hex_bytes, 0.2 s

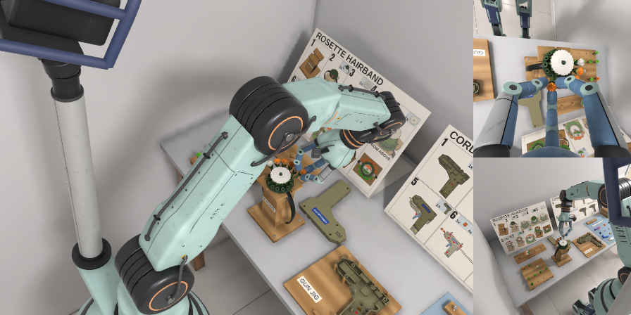R 163 942 753, -58 82 4, -7 -10 99, 15, tips 0 -16 146, 13 7 145, -13 8 146. Base. Camera 1959, 0 76 65, 100 0 0

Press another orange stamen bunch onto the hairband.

8037FA8087FC80B7FFEB7800800800800800800800800800800800800
